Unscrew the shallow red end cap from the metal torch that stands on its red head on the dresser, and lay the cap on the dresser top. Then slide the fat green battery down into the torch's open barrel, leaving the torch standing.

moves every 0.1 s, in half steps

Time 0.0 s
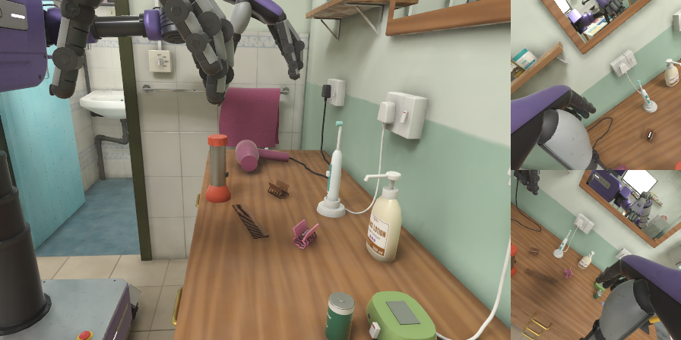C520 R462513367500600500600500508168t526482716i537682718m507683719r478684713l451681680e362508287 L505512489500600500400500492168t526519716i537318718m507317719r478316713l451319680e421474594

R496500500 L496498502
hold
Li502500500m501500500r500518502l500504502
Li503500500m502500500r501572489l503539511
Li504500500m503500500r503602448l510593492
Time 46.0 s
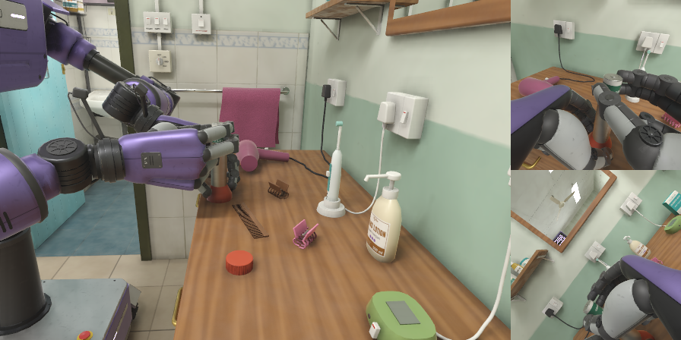C520 R478548453546498589589499454032t526553718i541611719m510610719r482575598l461573589e338570313 L478586457542575449422500437053t532457718i542383720m512374718r482425598l461427590e405547589

Rt500492500i500509500m500508500r500499503l500499503 Lt498509500i499488500m500491501r500501503l501501502
Rt501486500i500513500m500513500r501494506l502495505 Lt496517500i499480500m500484501r500503508l502505505
Rt501489500r500497510l501498506 Lt496516500i500482500m499483501r500502506l501502505
R496492500500502500500i501505500r500499506l502498509 Lt497509500i500490500m499486500r501505507l502504506
R496480498r500500504l501499507 Lt498503500m499491500r501504506l501501508
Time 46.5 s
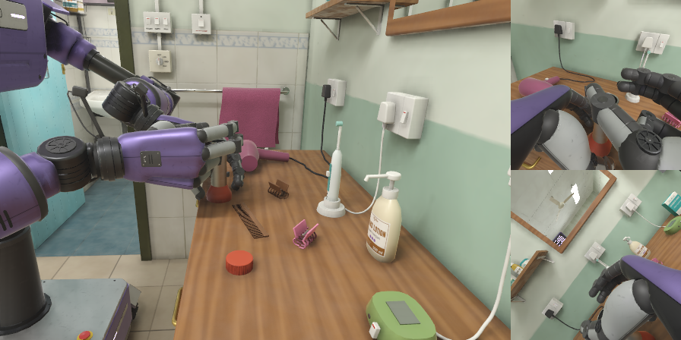C520 R478546453547498588588500453059t526539718i541625719m511625719r483571608l462569598e338570313 L478586457542575449423501437093t528476718i542360720m511353719r483430608l462432597e405547589

R494464494500502500500r501500504l501498507e524490497 L496498504r501503506
R491452487r500500504l500500503 L492492508r500500503l501499505
R482442473r500500504l501500503e526450462 L485484515r499499503
R476436463r499500504e528422442 L479476521m500505500
R474442458e515420443 L470468530m500508500r499499502l500500501e500490532
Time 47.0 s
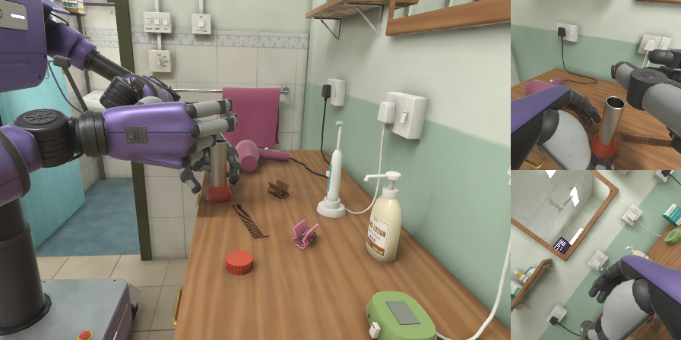C520 R474532446548499588588500452060t526538718i542625719m511625719r483571614l463568604e341559303 L474582461542575449422500437094t527476718i542360720m511352719r483431614l463432604e405547592

R476452461r500500502e503436456 L466462540m500509500r500499502e500486540
R482464469e502454470 L461456548e497488546
R487480481e507468482 L459452550r500499501e497488546
R494490492 L461454546e497488542
L466462538e498488534
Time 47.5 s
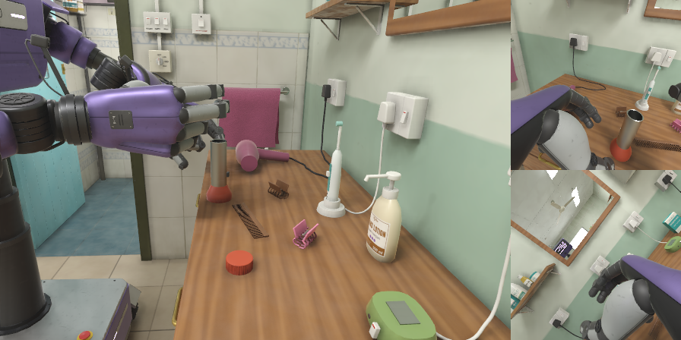C520 R471526440548499588588500452060t526538718i542625719m511625719r483571615l463568604e340544293 L464570474543574448423500437091t527476718i542360720m511359719r483430616l463432605e404543604

L474474527
L485482515
L492490506
hold
hold
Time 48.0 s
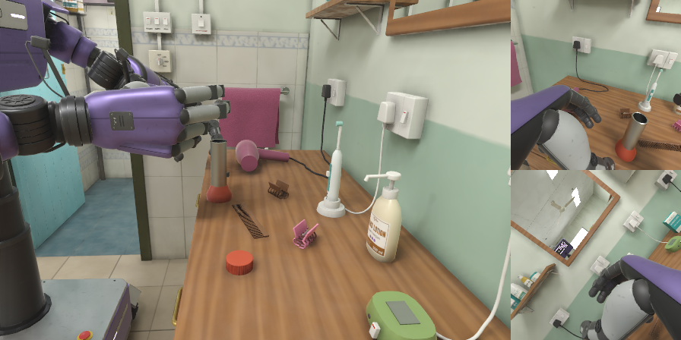C520 R471526440547498588588500453060t526538718i542625719m511625719r483571615l463568604e340545294 L461567477542575449422500437091t527476718i542360720m511359719r483430616l463432605e404542607

hold
hold
hold
R496498498
hold
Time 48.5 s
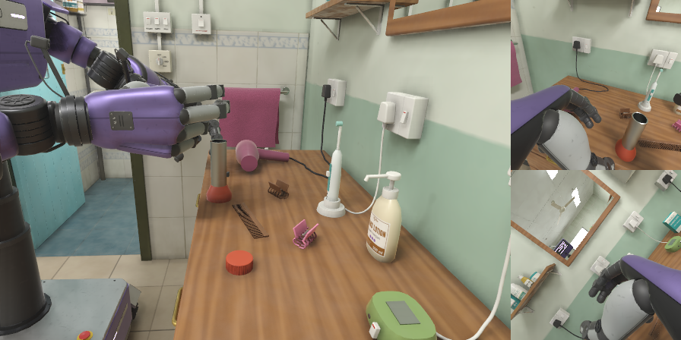C520 R471526440547498588588500453060t526538718i542625719m511625719r483571615l463568604e339545294 L461567477542575449423500437091t527476718i542360720m511359719r483430616l463432605e404542607

hold
hold
hold
hold
hold
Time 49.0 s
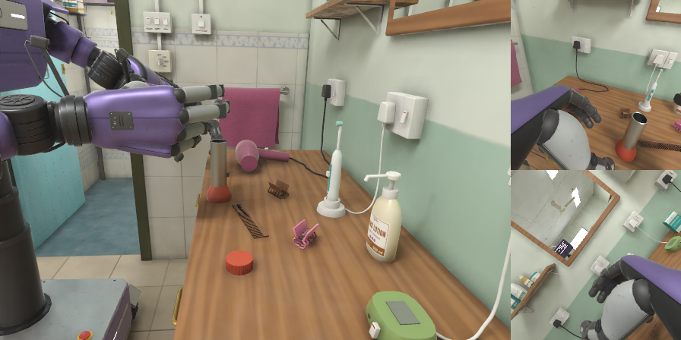C520 R471525440547498588588499453060t526538718i542625719m511625719r483571615l463568604e339545294 L461567477542575449423500437091t527476718i542360720m511359719r483430616l463432605e404542607

hold
hold
hold
hold
hold
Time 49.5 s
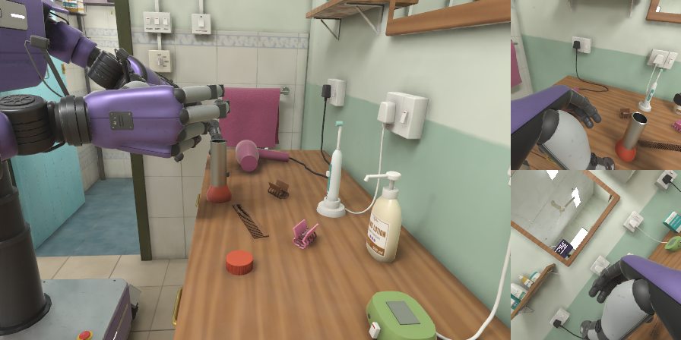C520 R471526440547498588588500453060t526538718i542625719m511625719r483571615l463568604e339545294 L461567477542575449423500437091t527476718i542360720m511359719r483430616l463432605e404542607

hold
hold
hold
hold
hold
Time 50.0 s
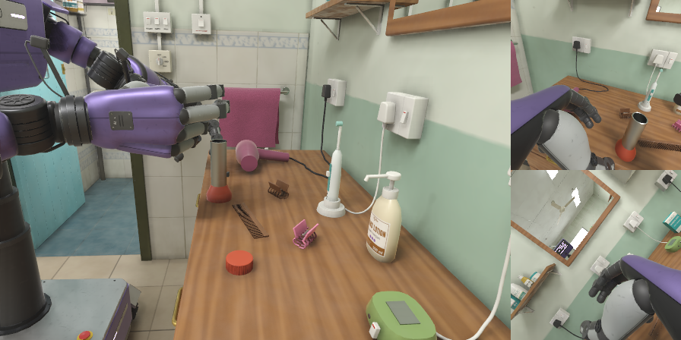C520 R471526440547498588588500453060t526538718i542625719m511625719r483571615l463568604e339545294 L461567477542575449423500437091t527476718i542360720m511359719r483430616l463432605e404542607

done
